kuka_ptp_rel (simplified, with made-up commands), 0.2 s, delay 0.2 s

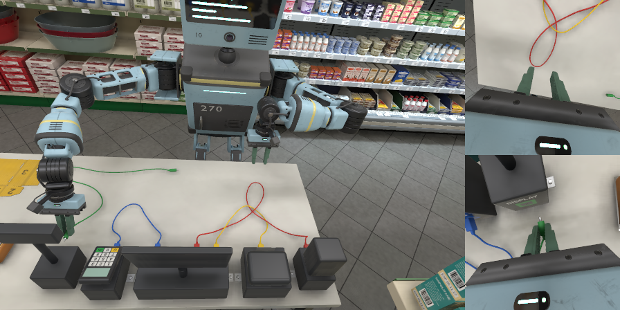R joints 122 58 -116 73 94 -50 16, 637 -483 920, 42 0 -91, 0 -100 0, 11. L joints 118 41 -84 131 89 -95 92, 385 140 1021, 18 0 -98, 3 -100 0, 34. Torso joints 437. Base. Camera 1048 -44 1665, -73 9 -68, 3 100 9

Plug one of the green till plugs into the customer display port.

R: PTP_REL {A1 -0.69, A2 -1.33, A3 0.52, A4 -2.04, A5 0.74, A6 -0.11, A7 -0.86}
R: GRIP(0.0)
L: PTP_REL {A1 -0.03, A2 0.08, A3 -0.01, A4 -0.03, A5 -0.02, A6 0.04, A7 -0.10}
